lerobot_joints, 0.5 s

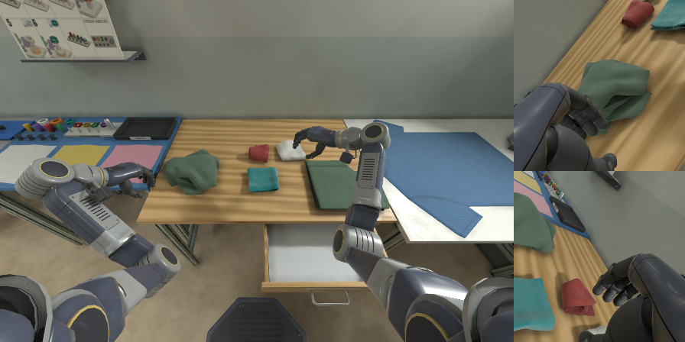R joints 12 44 6 71 53 -88 -61, 620 -169 319, 24 35 -91, 52 74 43, 45, tips 15 17 124, 21 77 125, 4 76 125, -12 78 122, -28 79 109. L joints 20 33 26 101 27 -112 -55, 460 366 295, 8 -4 -100, -90 42 -9, 30, tips 14 -25 124, 21 -69 125, 4 -69 125, -13 -70 122, -28 -72 109. Torso joints 587. Base. Head 0 49. Camera 112 0 786, 66 0 -75, 0 -100 0
{"right_j1.pos": 12.0, "right_j2.pos": 43.6, "right_j3.pos": 6.3, "right_j4.pos": 71.3, "right_j5.pos": 53.3, "right_j6.pos": -87.8, "right_j7.pos": -60.6, "right_grip.pos": 47, "right_thumb_x.pos": 14.8, "right_thumb_y.pos": 16.7, "right_thumb_z.pos": 124.3, "right_index_x.pos": 21.2, "right_index_y.pos": 76.7, "right_index_z.pos": 125.4, "right_middle_x.pos": 3.6, "right_middle_y.pos": 76.4, "right_middle_z.pos": 125.3, "right_ring_x.pos": -12.1, "right_ring_y.pos": 77.6, "right_ring_z.pos": 121.7, "right_little_x.pos": -27.6, "right_little_y.pos": 79.1, "right_little_z.pos": 109.0, "left_j1.pos": 20.1, "left_j2.pos": 33.0, "left_j3.pos": 26.5, "left_j4.pos": 100.8, "left_j5.pos": 27.3, "left_j6.pos": -112.0, "left_j7.pos": -55.1, "left_grip.pos": 31, "left_thumb_x.pos": 14.5, "left_thumb_y.pos": -24.5, "left_thumb_z.pos": 123.9, "left_index_x.pos": 21.1, "left_index_y.pos": -69.2, "left_index_z.pos": 125.3, "left_middle_x.pos": 3.6, "left_middle_y.pos": -68.9, "left_middle_z.pos": 124.9, "left_ring_x.pos": -12.7, "left_ring_y.pos": -70.0, "left_ring_z.pos": 121.7, "left_little_x.pos": -27.9, "left_little_y.pos": -72.0, "left_little_z.pos": 109.4, "t1.pos": 587.4, "forward.pos": 0.0, "left.pos": 0.0, "turn_left.pos": 0.0, "pan.pos": 0.1, "tilt.pos": 48.8}

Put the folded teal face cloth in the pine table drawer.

{"right_j1.pos": 11.9, "right_j2.pos": 44.0, "right_j3.pos": 6.3, "right_j4.pos": 71.8, "right_j5.pos": 53.1, "right_j6.pos": -88.3, "right_j7.pos": -59.8, "right_grip.pos": 47, "right_thumb_x.pos": 14.8, "right_thumb_y.pos": 16.6, "right_thumb_z.pos": 124.3, "right_index_x.pos": 21.1, "right_index_y.pos": 76.7, "right_index_z.pos": 125.4, "right_middle_x.pos": 3.6, "right_middle_y.pos": 76.4, "right_middle_z.pos": 125.2, "right_ring_x.pos": -12.1, "right_ring_y.pos": 77.2, "right_ring_z.pos": 121.7, "right_little_x.pos": -27.6, "right_little_y.pos": 78.6, "right_little_z.pos": 108.8, "left_j1.pos": 31.6, "left_j2.pos": 38.6, "left_j3.pos": 11.4, "left_j4.pos": 101.8, "left_j5.pos": 35.2, "left_j6.pos": -116.0, "left_j7.pos": -44.2, "left_grip.pos": 31, "left_thumb_x.pos": 14.6, "left_thumb_y.pos": -24.3, "left_thumb_z.pos": 123.9, "left_index_x.pos": 21.1, "left_index_y.pos": -69.3, "left_index_z.pos": 125.3, "left_middle_x.pos": 3.7, "left_middle_y.pos": -69.0, "left_middle_z.pos": 124.8, "left_ring_x.pos": -12.6, "left_ring_y.pos": -70.1, "left_ring_z.pos": 121.7, "left_little_x.pos": -27.9, "left_little_y.pos": -72.2, "left_little_z.pos": 109.4, "t1.pos": 538.2, "forward.pos": 0.0, "left.pos": 0.0, "turn_left.pos": 0.0, "pan.pos": 0.0, "tilt.pos": 48.8}
